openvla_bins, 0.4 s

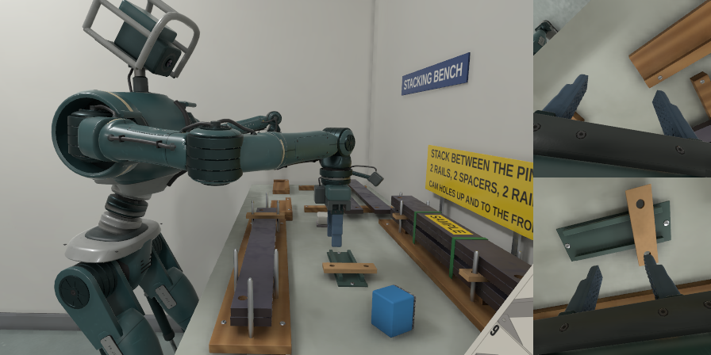R 150 130 773, 1 99 17, -4 17 -99, 56. L 31 -51 1542, 0 99 16, 78 -10 62, 86. Base. Camera 335, -1 -99 -16

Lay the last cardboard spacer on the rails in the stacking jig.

146 142 103 128 128 128 129 128 128 128 128 128 128 199 128 128 128
